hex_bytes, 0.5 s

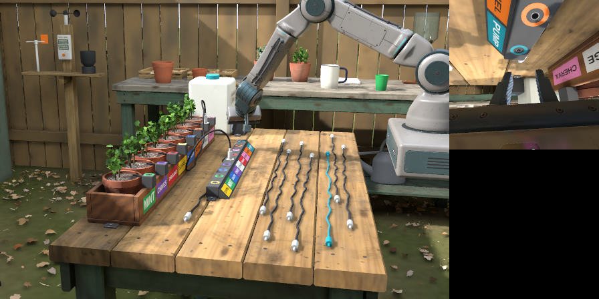R 57 413 1878, -11 70 70, -99 1 -17, 35. Base. Camera 487, 0 25 97, 100 -1 0

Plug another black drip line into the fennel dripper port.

8258028747EE80A7EEAE5800800800
